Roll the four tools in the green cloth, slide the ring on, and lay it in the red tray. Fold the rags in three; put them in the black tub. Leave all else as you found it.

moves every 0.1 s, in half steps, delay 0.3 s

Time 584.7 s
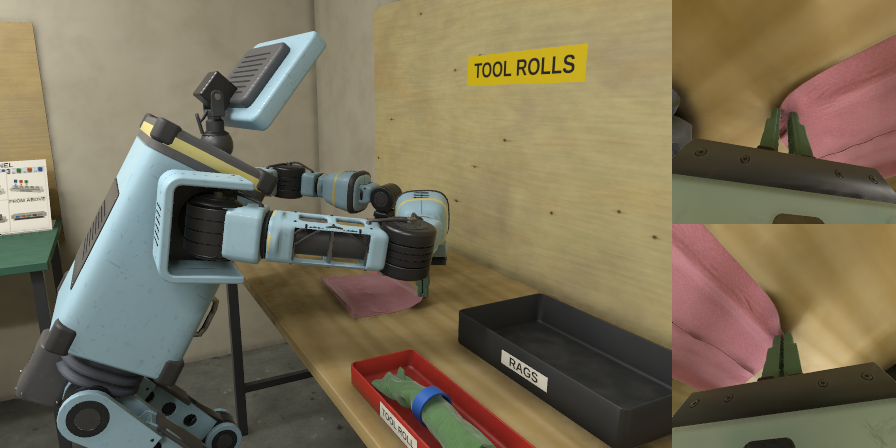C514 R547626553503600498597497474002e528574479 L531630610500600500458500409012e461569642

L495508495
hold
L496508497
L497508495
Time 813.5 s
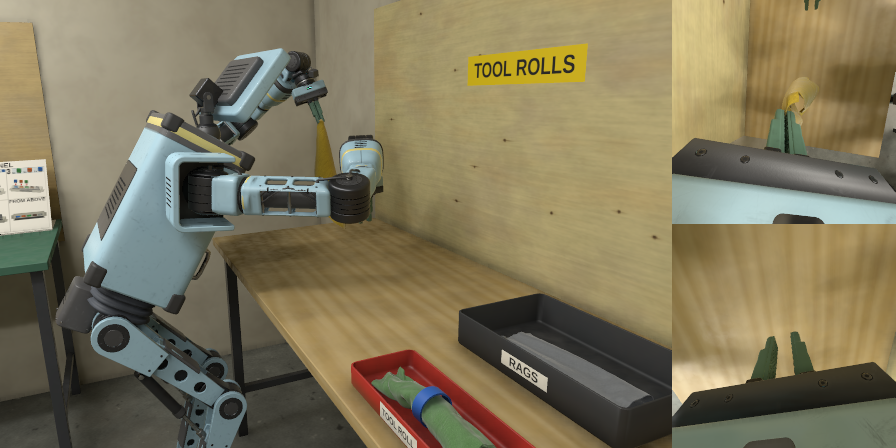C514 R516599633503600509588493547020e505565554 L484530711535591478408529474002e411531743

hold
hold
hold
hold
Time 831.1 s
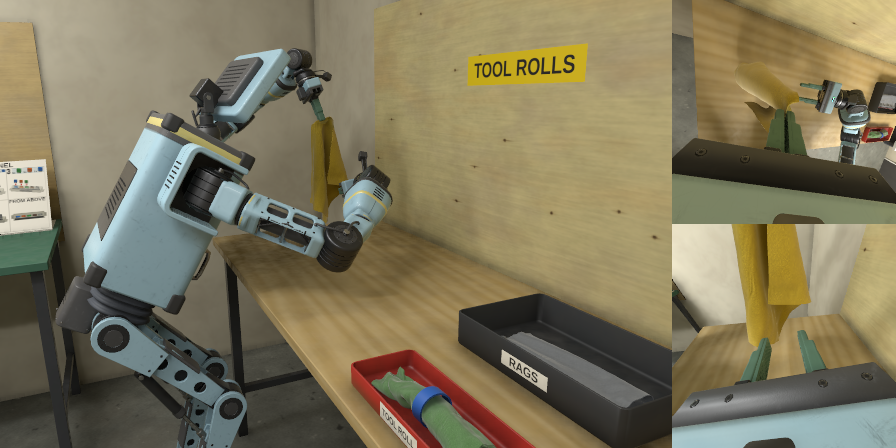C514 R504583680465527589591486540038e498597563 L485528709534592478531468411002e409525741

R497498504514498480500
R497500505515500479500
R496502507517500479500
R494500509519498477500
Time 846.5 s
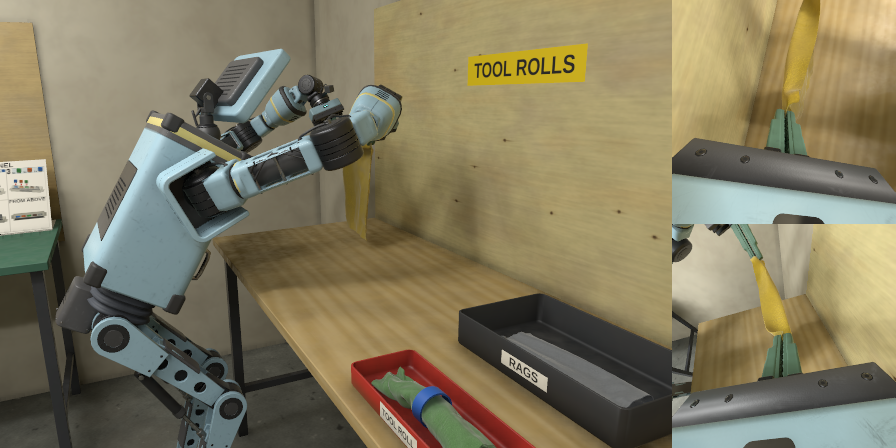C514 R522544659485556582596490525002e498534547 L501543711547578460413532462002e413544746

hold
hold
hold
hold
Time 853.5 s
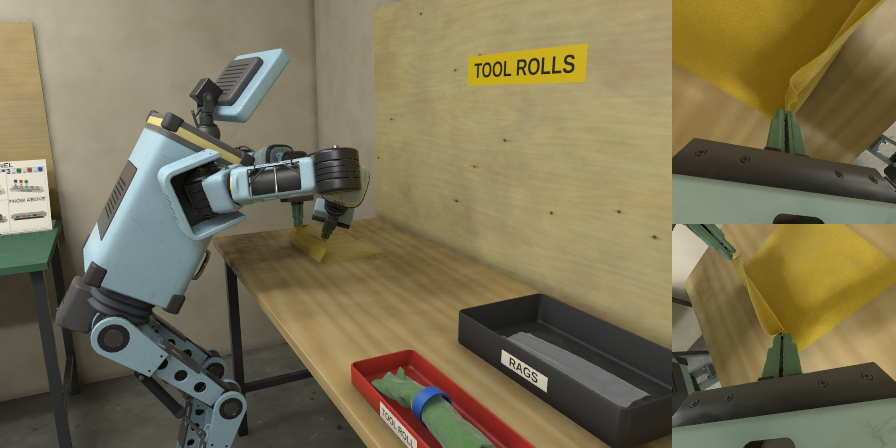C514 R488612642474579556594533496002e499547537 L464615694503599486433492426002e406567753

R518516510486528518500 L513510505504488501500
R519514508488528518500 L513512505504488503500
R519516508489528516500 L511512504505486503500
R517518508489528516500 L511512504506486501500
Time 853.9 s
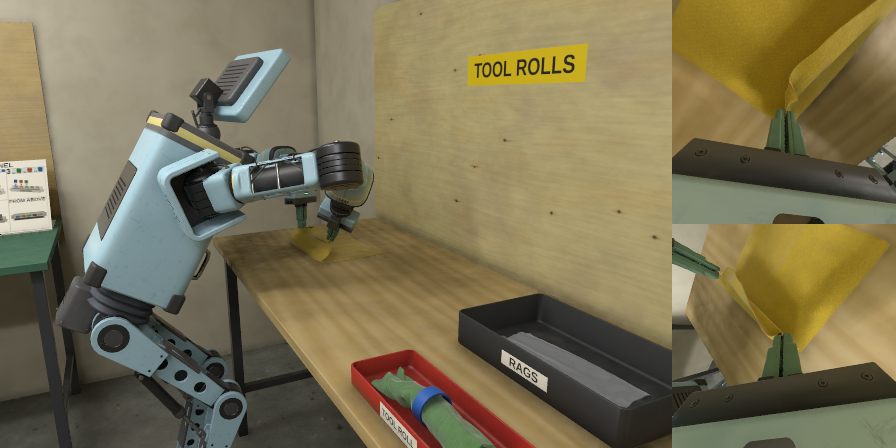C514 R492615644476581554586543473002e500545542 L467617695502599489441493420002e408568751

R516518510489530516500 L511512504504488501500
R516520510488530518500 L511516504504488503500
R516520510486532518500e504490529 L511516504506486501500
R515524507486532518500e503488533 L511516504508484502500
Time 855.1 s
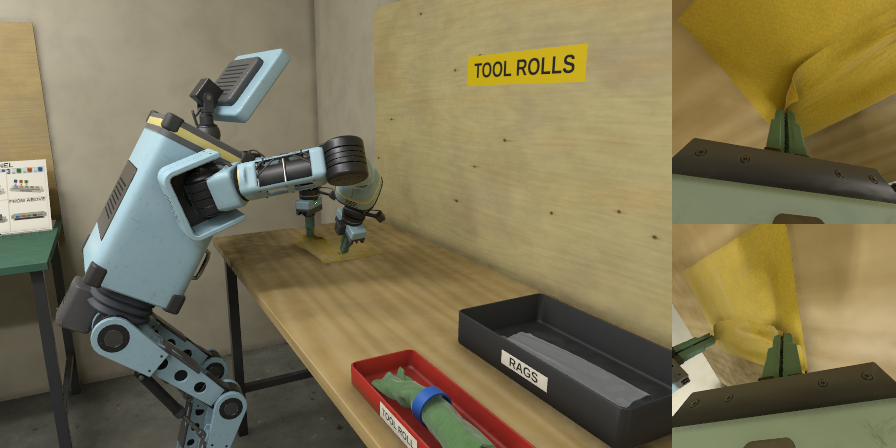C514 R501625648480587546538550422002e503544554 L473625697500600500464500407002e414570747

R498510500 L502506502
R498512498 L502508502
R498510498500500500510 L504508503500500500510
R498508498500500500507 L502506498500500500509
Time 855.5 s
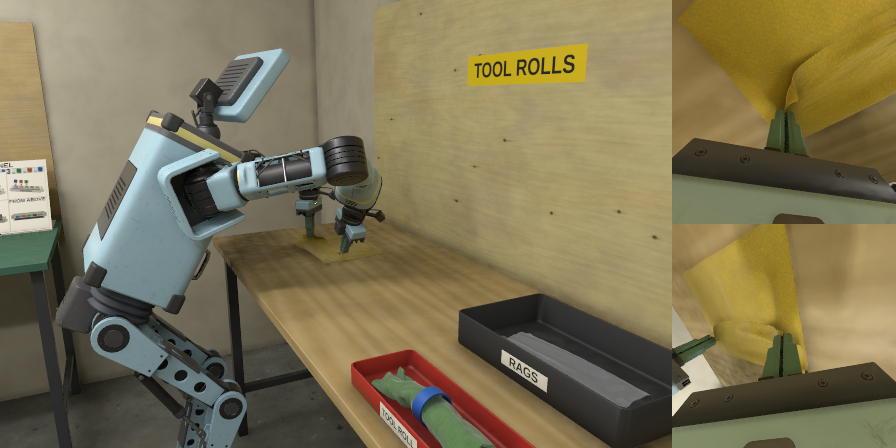C514 R501626648480587546538550422002e503545554 L473626698500600500464500407002e414570747

R500502498500500500506 L499502496500500500520
L497498493
R502496498500500500506 L496498491500500500528
R503494495500498498500 L498498491
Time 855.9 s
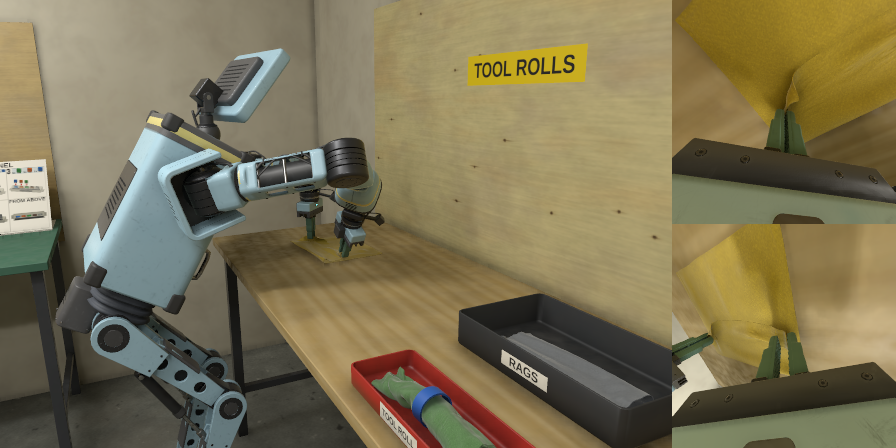C514 R501628647480587546538550422008e503545554 L474627698500600500463500407002e414571747

R506490491499494496500 L497498493500500500533
R506484489497490493500 L499496496
R509480488496488491504 L498496498500500500512
R508484489496488491500e496484499 L498496498
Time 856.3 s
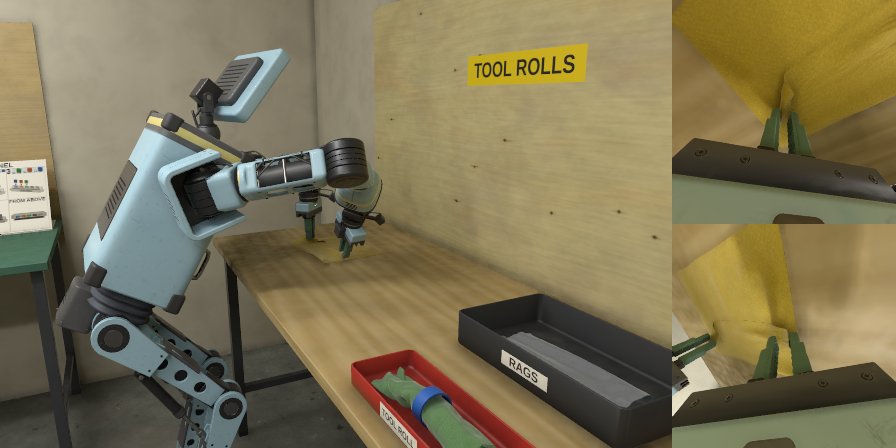C514 R501627646480587546540550423018e503545552 L473626696500600500463500407027e415571747

R506488491495488493500e496482499
R503494495497492495500
L500500500
hold
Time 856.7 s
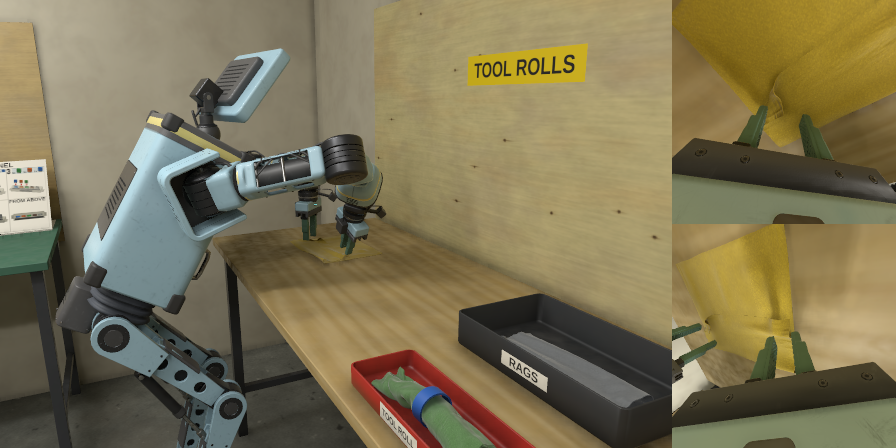C514 R503623644482589542549545425022e502542552 L472626695500600500463500407046e415570747

hold
R502500502498496498503 L502504502
R505498503497490495504 L503510505
R509498506493488492500 L502516509
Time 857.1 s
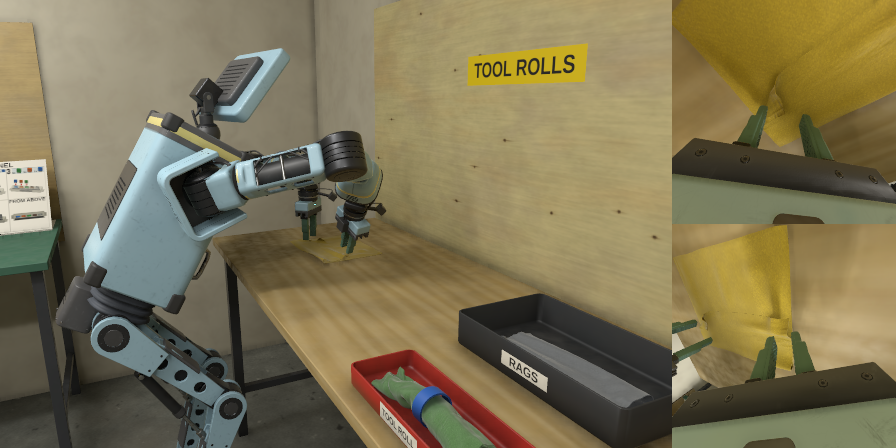C514 R503623644482590540552543426022e502541552 L472626695500600500463500407046e415570747

R512496509492486490500 L504514511
R518494514492484488500 L505508513
R521494515492482488504 L507504516
R521496515492482490500 L508502518
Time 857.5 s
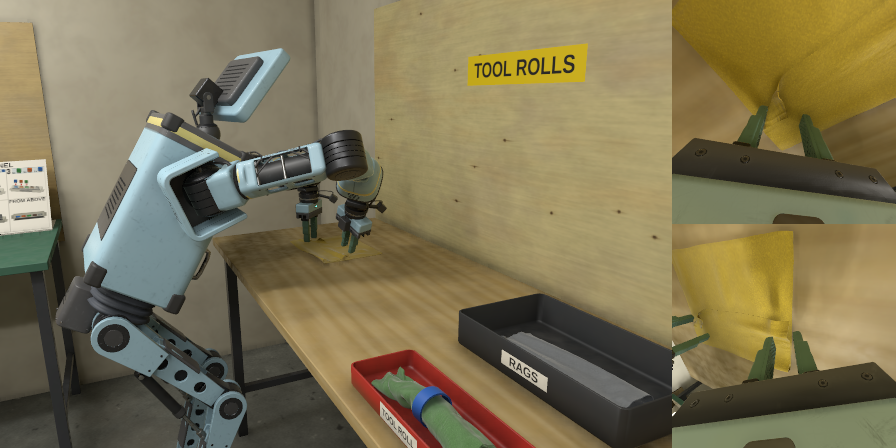C514 R505622645484592535560538429026e502541556 L473628697500600500463500407046e415572747

R521496517492482490500 L510500520
R521498517490484488500 L510500522
R521500515490484488504 L510500522
R521500517492484490500 L510500522
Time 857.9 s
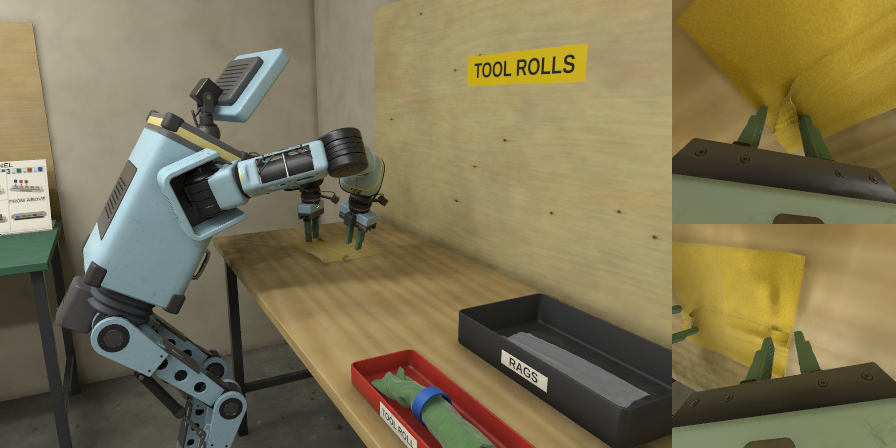C514 R510621648487595527572528436030e503540563 L475629701500600500463500407046e414572747

R523502517490484490500 L511500525
R523506519490482490500e497500546 L513500525
R522508521488482491500e494500550 L513500527
R522508521488482491500 L512500529e500490502
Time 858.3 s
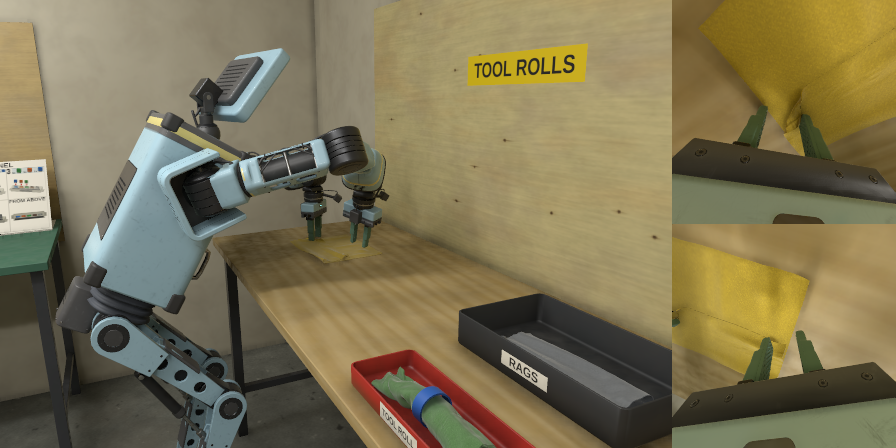C514 R514621651491598519581518444034e502540571 L477629706500600500463500407046e413572748

R522508521488484491503 L512500529
R521508519488484491500 L513500527
R517508516489486494500 L511500525
R512506511491488496500 L508500518
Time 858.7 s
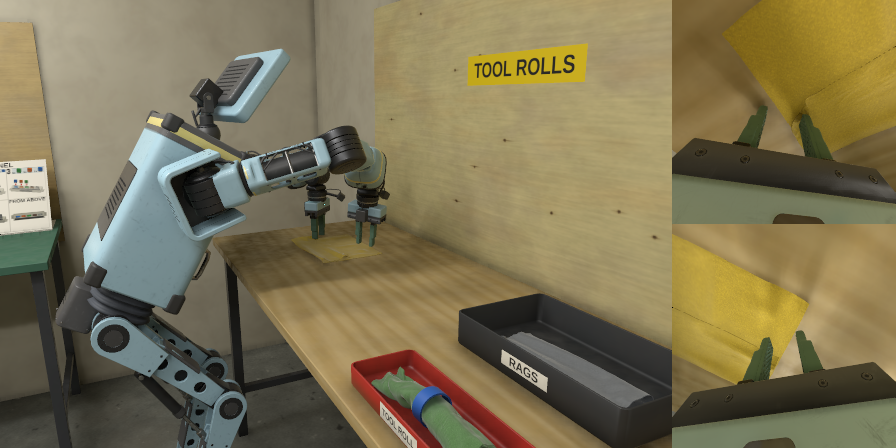C514 R519622656496599509589508454036e501541582 L480629712500600500463500407046e412570749

R507502506491490496500 L506500511
R504502503495494497500 L503500507
L500500502
hold
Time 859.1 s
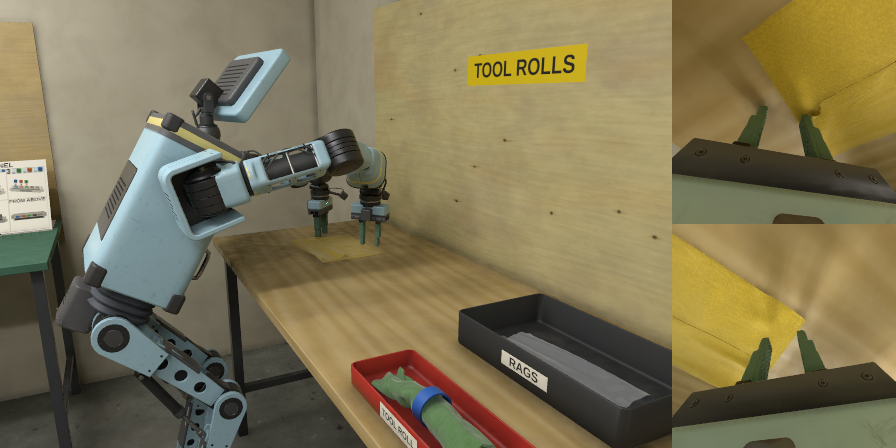C514 R522623659499600501593502463037e500543589 L482629716500600500463500407046e412570749

hold
R502500500 L506492501502500500497
R504502503 L510484502502500500496
R503504505 L518480504
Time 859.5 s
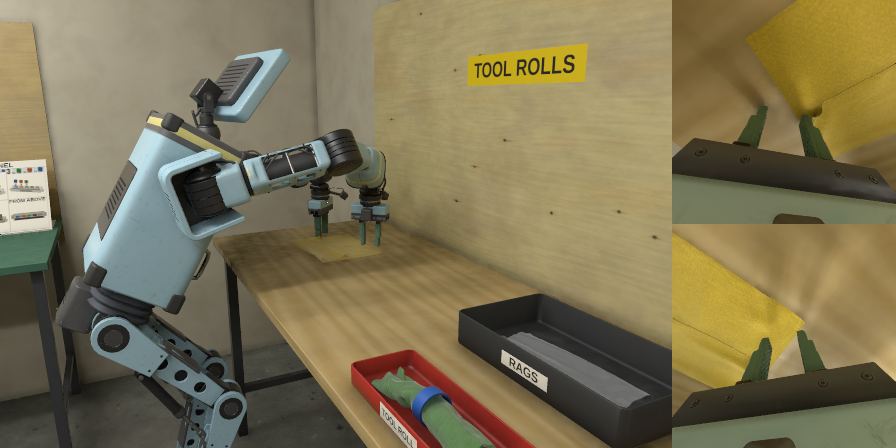C514 R522624659499600500593501463037e500543589 L482629716500600500463500407046e412570749

R505506505 L523482505
R505506505 L533490501
R505506505 L542498496
R505506505 L552500494
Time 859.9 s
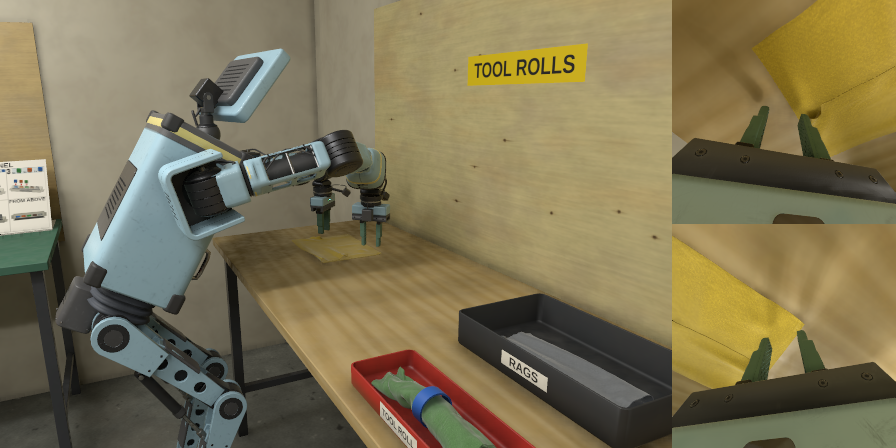C514 R523625660499600500593501463037e500544590 L486625717500600500463500407042e415569747

R504504503 L557500493500500500496
L548500494
L534500495
R500500500 L517500495
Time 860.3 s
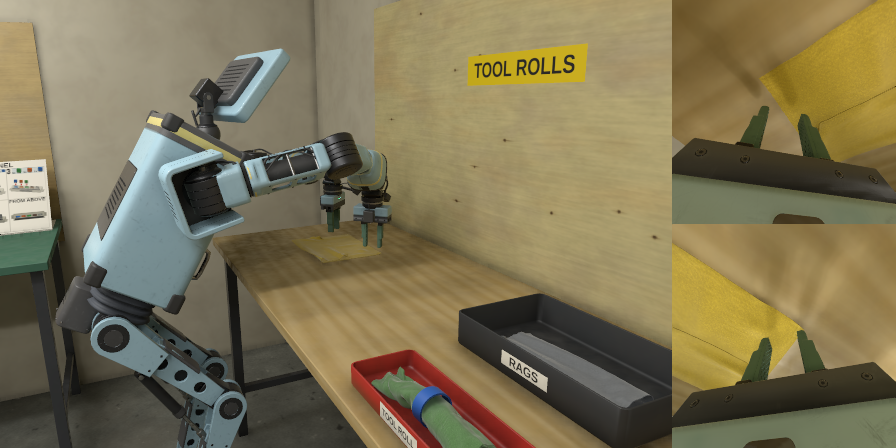C514 R524626660499600500593501463037e500546592 L496625716500600500463500407042e423569740

L506500499
hold
hold
hold
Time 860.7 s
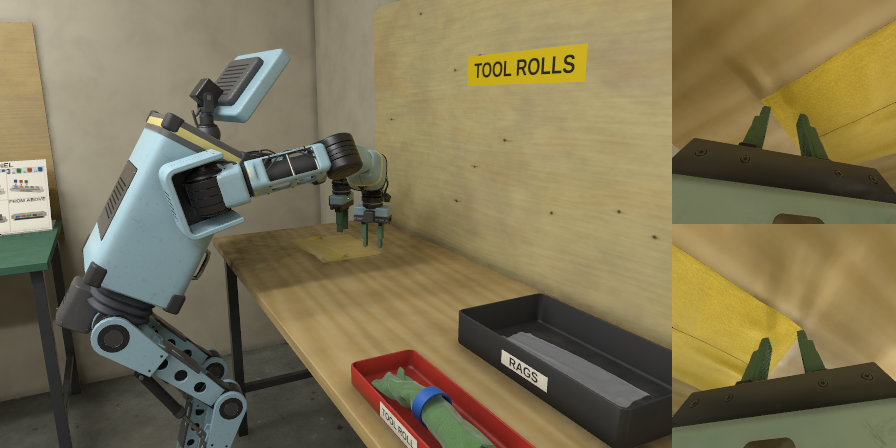C514 R524626660499600500593501463037e500546592 L501624715500600500463500407038e427569737

hold
R502506500 L504508503
R504512501 L507514504
R506516501 L509518504502500500500
R506516501 L509518506
R502514500 L505514503
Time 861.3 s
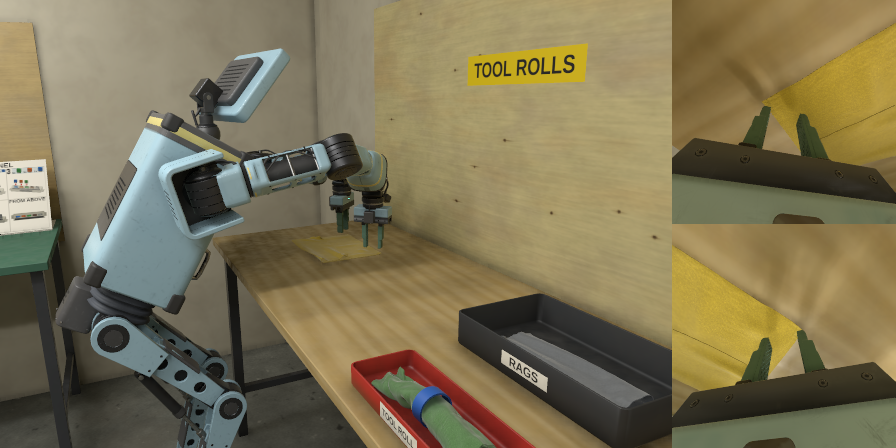C514 R524627660499600500593501463037e500547592 L501626716500600500463500407038e427570736

R500512500 L504510501500500498500
R500508500 L502506500
R500506500 L500506500
hold
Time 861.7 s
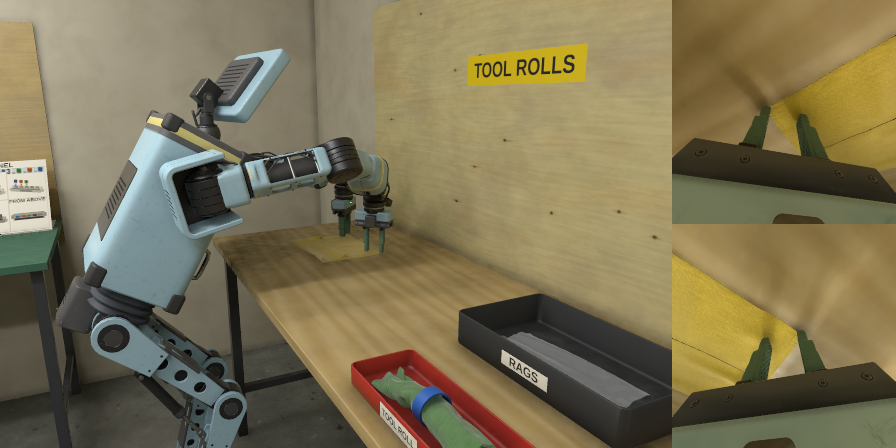C514 R525630661499600500593501463037e500549592 L503629716500600501463501407038e428571735

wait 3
R500502500 L500504500
R500506500
R500508500 L500506500
R500510500
L500508500
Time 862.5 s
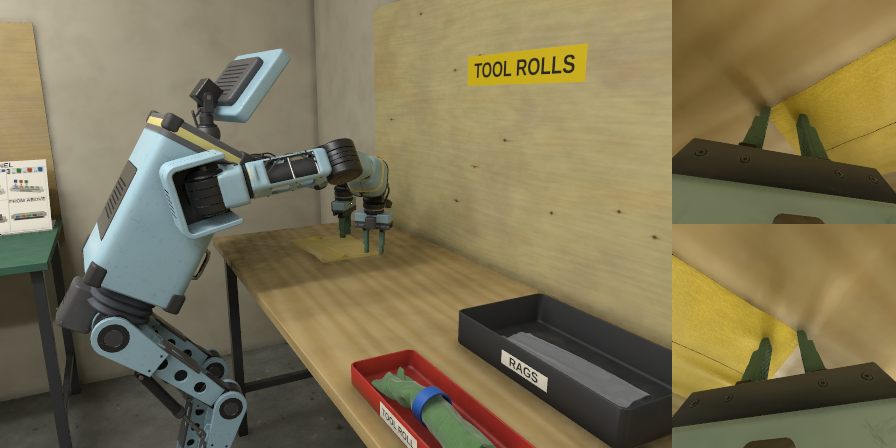C514 R525631661499600500593501463037e500549593 L503630716501600501463502407038e428572735

R500508500
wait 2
R500508500500498500500
L500508500498500502500
R500508500498500500500
hold
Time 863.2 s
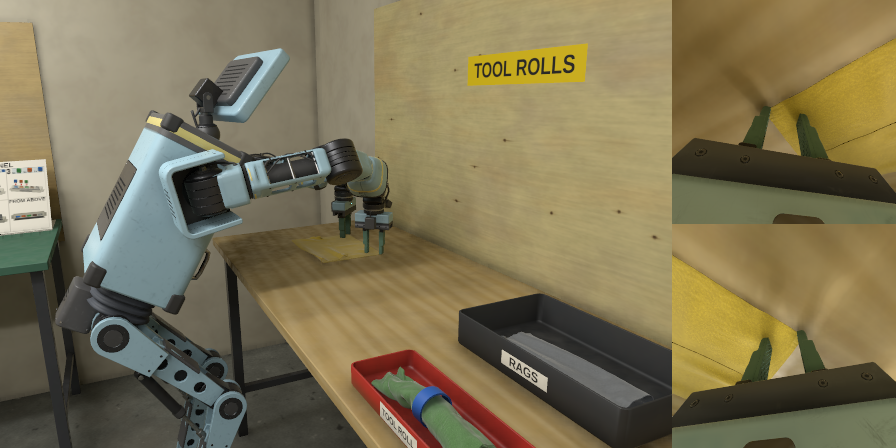C514 R525631661500600500593500464037e500549593 L503630716501600501463501407038e428572735

R500510500500500500500
hold
hold
R500508500
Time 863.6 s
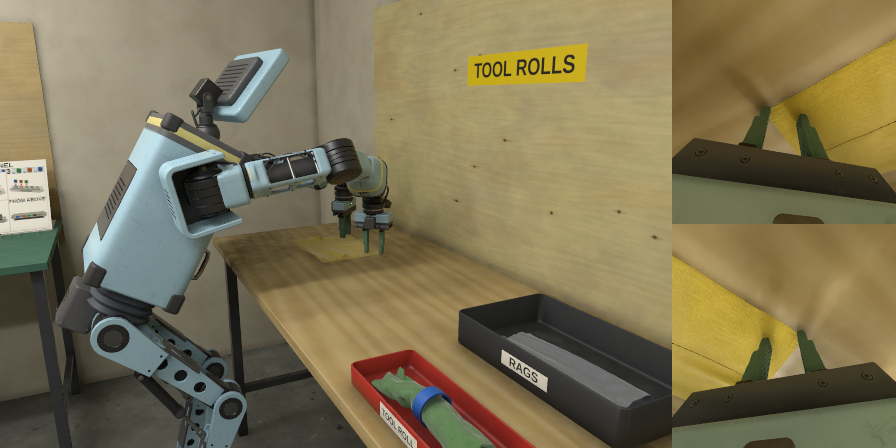C514 R525631661501600500593499464037e500549593 L503630716501600500463500407038e428572735

L500510500
R500510500500500500496 L500510500500500502494
hold
L500508500500500500490
hold
R500508498500500500496 L498510502500500502506
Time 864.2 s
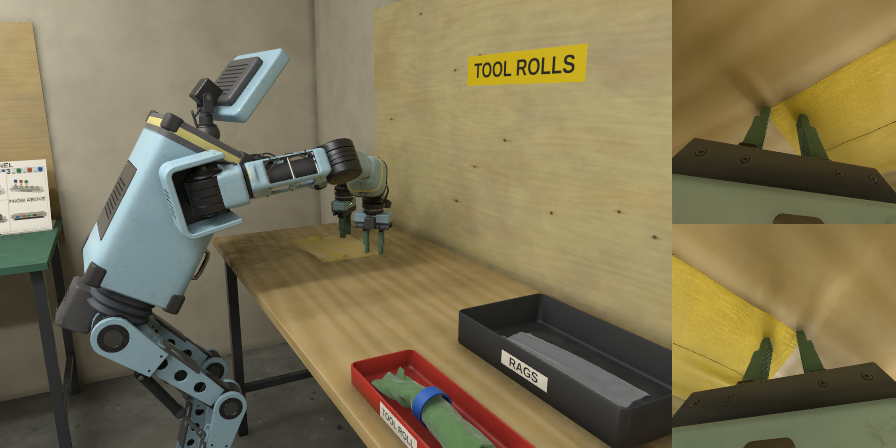C514 R525631661501600500593499464033e500549593 L503630716500600500463500407032e428572735

hold
R500510498
hold
hold
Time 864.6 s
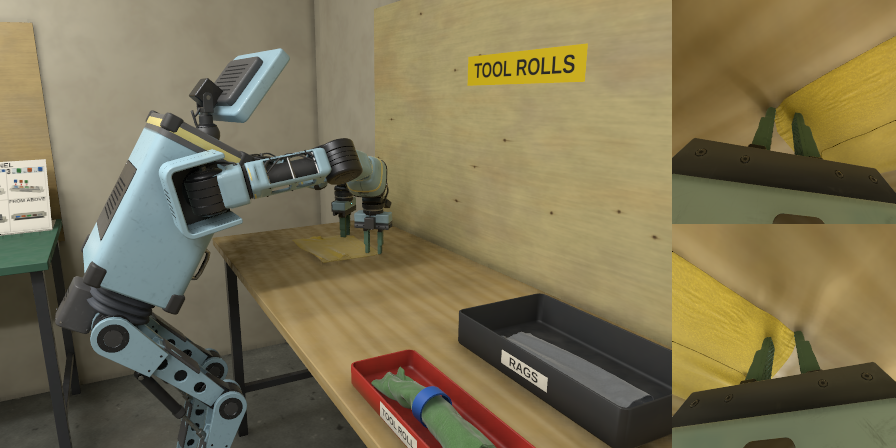C514 R525631661501600500593499464029e500549593 L503630716500600500463500407030e428572735

hold
hold
L500508500
hold
L500510502
hold
hold
L500508502
hold
hold
L500510502
hold
hold
hold
L500508502
hold
hold
L500510502
hold
hold
hold
L500508502
hold
hold
L500510502
hold
hold
hold
L500508502
hold
hold
L500510502
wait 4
L500508502
hold
hold
L500510502
hold
hold
hold
L500508502
hold
R500510500498500502496 L500510500500498500494
hold
hold
R500510500500500500500 L500508502
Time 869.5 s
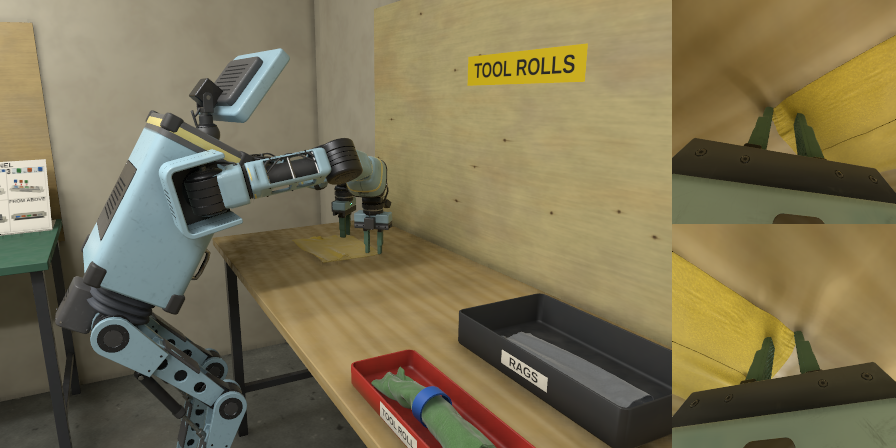C514 R525631661501600500593499464029e500549593 L503630716500600500463500407030e428572735

R500510500500500500496 L500508502500500502497
L500510502
hold
hold
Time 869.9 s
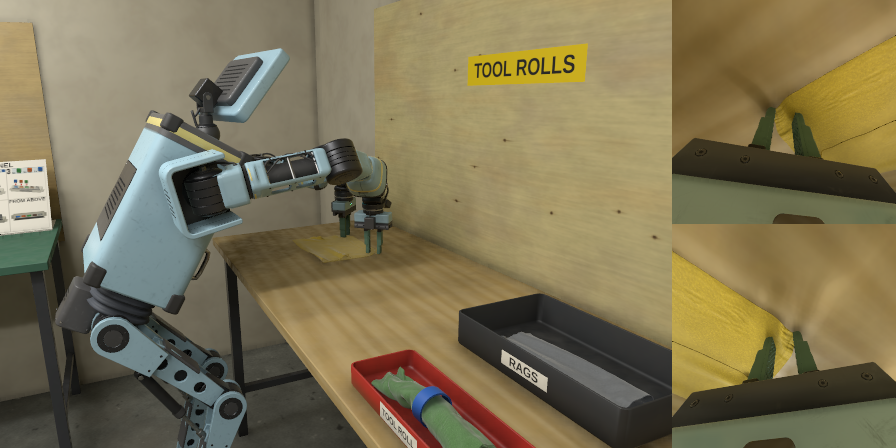C514 R525631661501600500593500464022e500549593 L503630716501600500464501407022e428572735

R500510498500500500495 L498510500500500500495
hold
R500512498
R500510498
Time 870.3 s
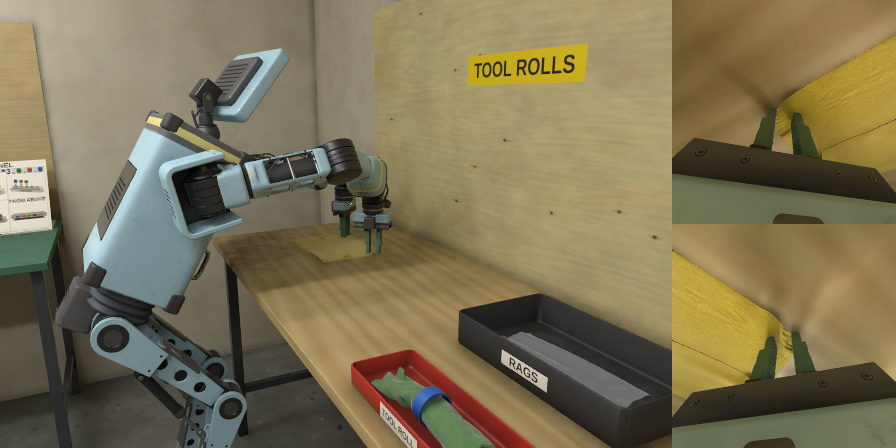C514 R525631661501600500593500464018e500549593 L503630716501600500464501407018e428572735

R500510498500500502497 L498510500500500502497
hold
R500510500
R498510500498500500500
R498510500498500500495 L500510500500500502495
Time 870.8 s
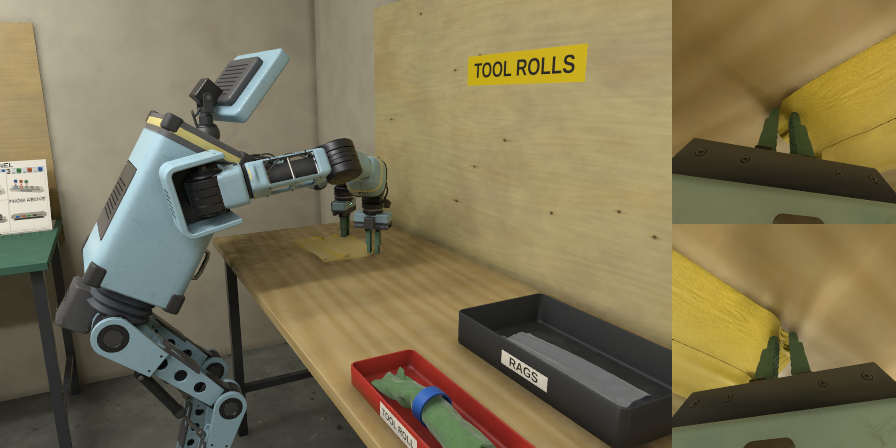C514 R525631661500600501593500464015e500549593 L503630716501600500464501407015e428572735

hold
hold
hold
R500510498500500500497 L498508500500500500497
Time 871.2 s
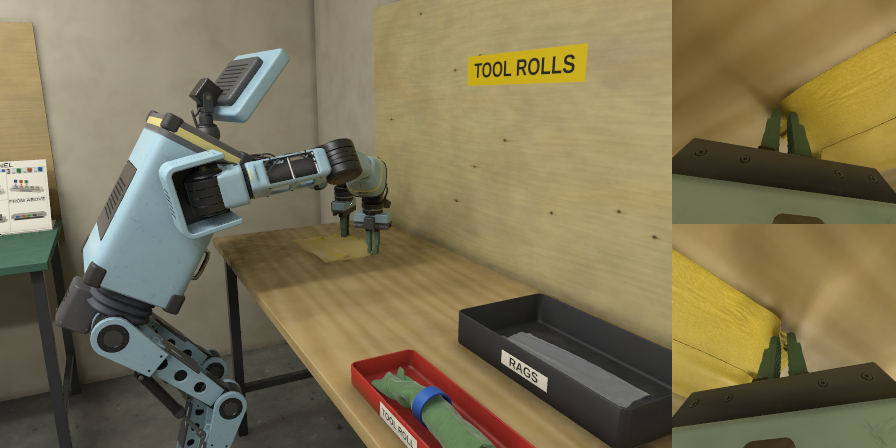C514 R524631661501600500593499464010e500549593 L503630716500600500464500407011e428572735

L498508500500500500506
R500512498500500502503 L500510502
hold
R500510500500500500495 L500510500500500502495
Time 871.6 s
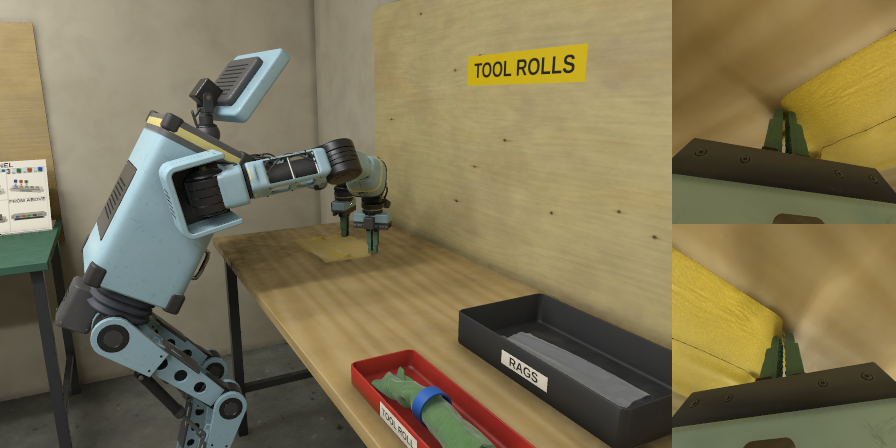C514 R524631661501600500593499463006e500549593 L503630715501600500464501407007e428572735

hold
hold
hold
hold
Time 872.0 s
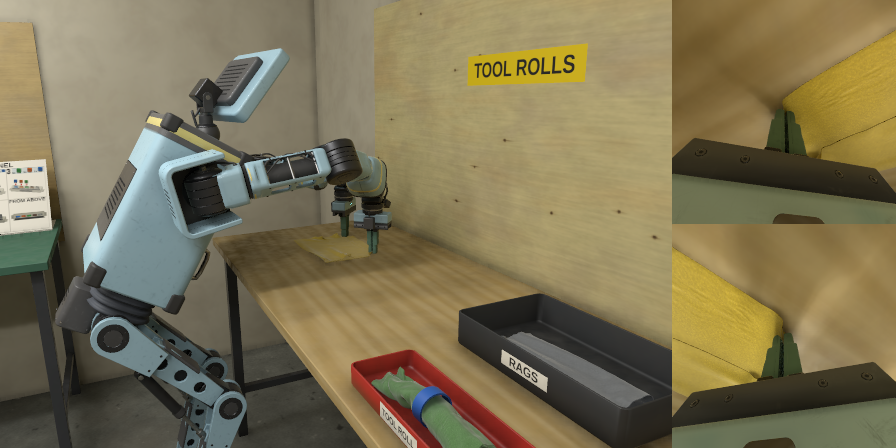C514 R524631661501600501593500463003e500549593 L503630715500600500464500407000e428572735

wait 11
R500508498
hold
R500510500
L498508502
hold
L500510500
hold
hold
hold
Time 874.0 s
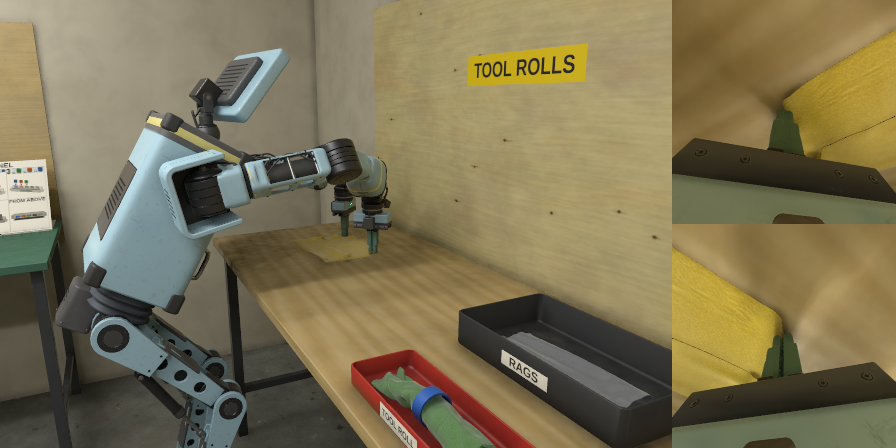C514 R524631661501600501593500463003e500549593 L503630715500600500464500407000e428572735

hold
hold
hold
hold
hold
R500508498
hold
R500510500
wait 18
L500508500
hold
L500510500
hold
hold
hold
hold
L500496500
L500490500500502502521
L500488502
L500490500500500500537
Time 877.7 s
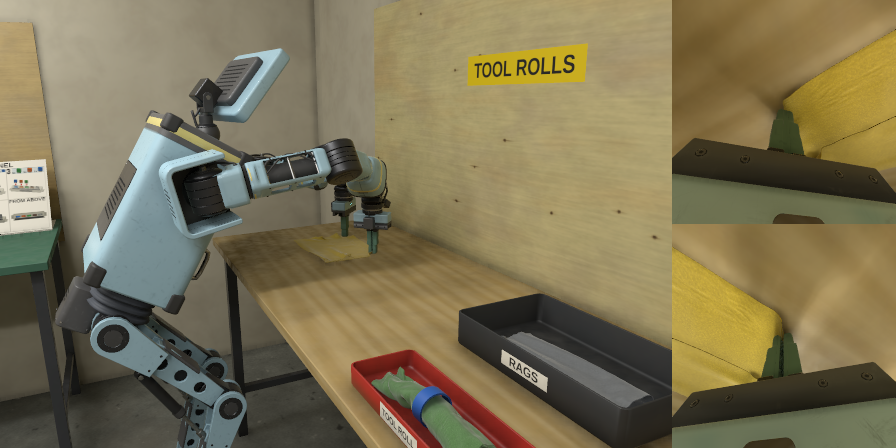C514 R524631661501600501593500463003e500549593 L503630715500600500464500407000e428572735

L500490500
L500492498
hold
hold
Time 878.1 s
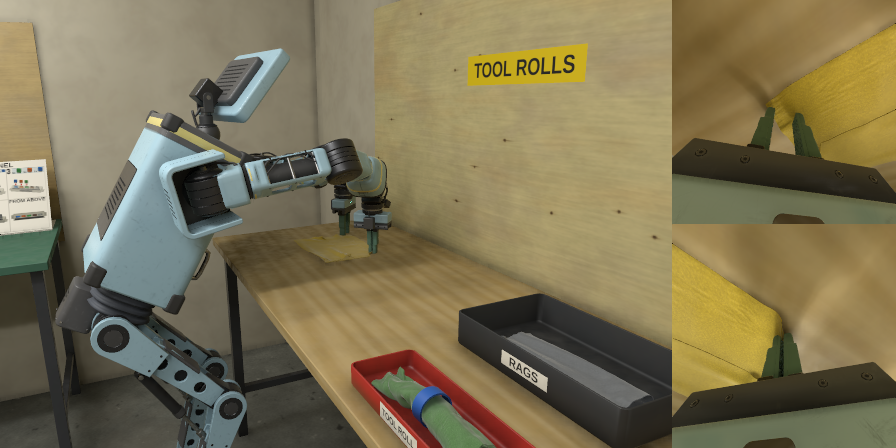C514 R524631661501600500593500463003e500549593 L502627715500600500463500407040e428571735

hold
L505510495500502500500
L510516492500504500500
L508516493
L504512499
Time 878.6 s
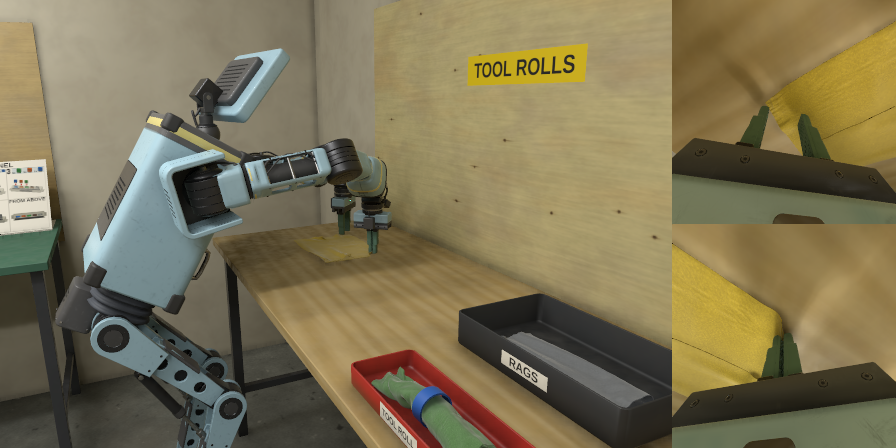C514 R524631661501600500593500463003e500549593 L502626715500600500463500407042e428571735

R498508500 L502510500
L500506500
L500504500
hold
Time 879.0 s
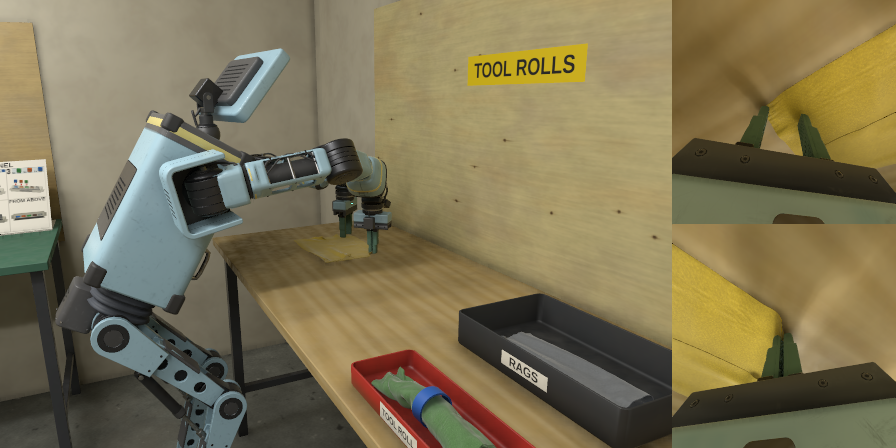C514 R524631661501600500593500463003e500549593 L504629714500600500462500408042e429572733

hold
hold
L500504500
L500506500
L500508500
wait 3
L500508500500500500500
hold
hold
L500508500500500500495
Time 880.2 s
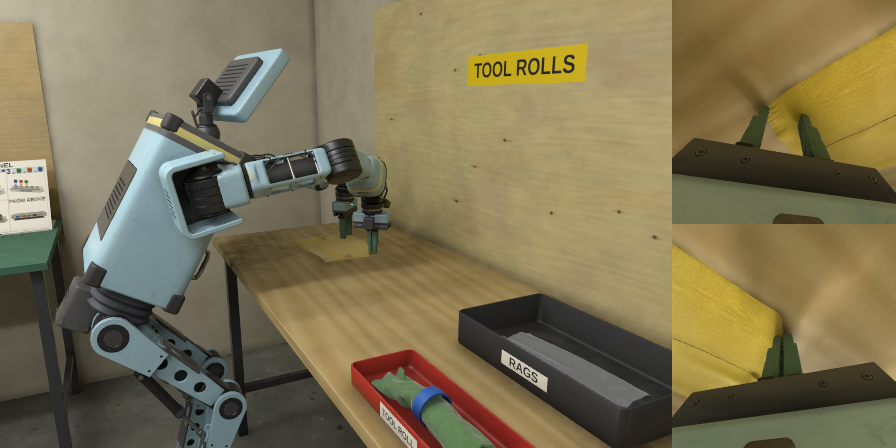C514 R524631661501600501593499463003e500549593 L504630714500600501462501408042e429573734

hold
hold
hold
L500508502500500502496
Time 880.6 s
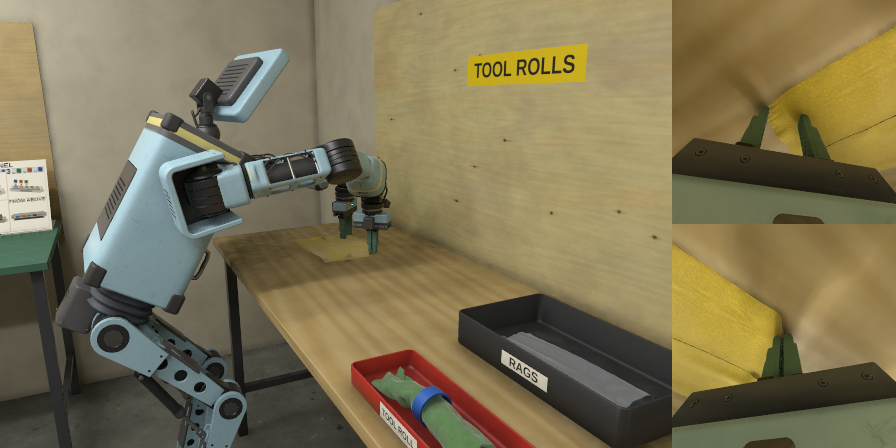C514 R524631661501600501593499463003e500549593 L504630714501600501462501408037e429573734

hold
hold
hold
L500510500500500500496
